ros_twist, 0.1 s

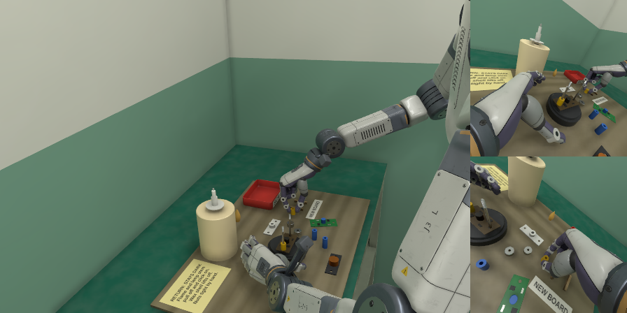R 485 -224 38, -5 20 -98, 96 28 0, 2, tips 15 34 124, 16 57 125, 6 45 63, -10 43 56, -22 42 51. L 456 -2 49, -1 -87 -50, -97 13 -20, 96, tips 15 24 116, 21 -118 116, 5 -119 118, -12 -119 114, -28 -115 94. Base. Camera 181 748 696, 40 -81 -43, -91 -42 -6

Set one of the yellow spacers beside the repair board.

right_twist: {linear: {x: -0.009, y: -0.003, z: -0.035}, angular: {x: -0.02, y: -0.13, z: -0.04}}
right_gripper: {position: 0.000}
right_thumb: {thumb_x: 0.000, thumb_y: 0.000, thumb_z: 0.000}
right_index: {index_x: 0.000, index_y: 0.000, index_z: 0.000}
right_middle: {middle_x: 0.000, middle_y: 0.000, middle_z: 0.000}
right_ring: {ring_x: 0.000, ring_y: 0.000, ring_z: 0.000}
right_little: {little_x: 0.000, little_y: 0.000, little_z: 0.000}
left_twist: {linear: {x: 0.000, y: 0.000, z: 0.000}, angular: {x: 0.00, y: 0.00, z: 0.00}}
left_gripper: {position: 0.096}
left_thumb: {thumb_x: 0.000, thumb_y: 0.000, thumb_z: 0.000}
left_index: {index_x: 0.000, index_y: 0.000, index_z: 0.000}
left_middle: {middle_x: 0.000, middle_y: 0.000, middle_z: 0.000}
left_ring: {ring_x: 0.000, ring_y: 0.000, ring_z: 0.000}
left_little: {little_x: 0.000, little_y: 0.000, little_z: 0.000}
cmd_vel: {linear: {x: 0.000, y: 0.000}, angular: {z: 0.00}}
